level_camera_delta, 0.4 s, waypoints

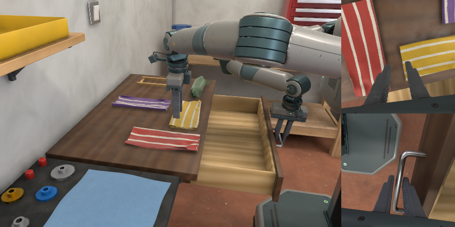R 460 613 996, -1 98 18, -98 -5 21, 19. L 28 440 899, 3 99 14, 22 -14 97, 32. Base. Camera 1333, 0 45 89, 100 -1 0

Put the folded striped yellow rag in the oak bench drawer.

R500485497500500500500 L500500500 B500500500
